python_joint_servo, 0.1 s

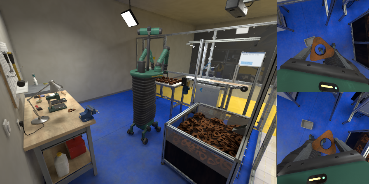R joints 16 28 24 137 -42 10 15, 394 -159 1145, 15 10 -98, 50 -87 -1, 91. L joints -6 27 9 136 -11 7 -6, 394 89 1147, 16 -7 -98, -50 -87 -1, 91. Torso joints 929. Base. Camera -1630 -1270 1647, 71 63 -33, 66 -75 0
right.servo_j([0.279, 0.494, 0.411, 2.390, -0.734, 0.175, 0.265])
right.gripper.move(0.091)
left.servo_j([-0.100, 0.476, 0.155, 2.369, -0.187, 0.127, -0.108])
left.gripper.move(0.091)
torso.move(0.929)
base.move(0.000, 0.000, 0.000)

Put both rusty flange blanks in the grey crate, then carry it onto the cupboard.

right.servo_j([0.248, 0.486, 0.403, 2.389, -0.731, 0.182, 0.285])
right.gripper.move(0.081)
left.servo_j([-0.060, 0.474, 0.173, 2.377, -0.190, 0.121, -0.126])
left.gripper.move(0.081)
base.move(0.007, 0.044, 0.000)
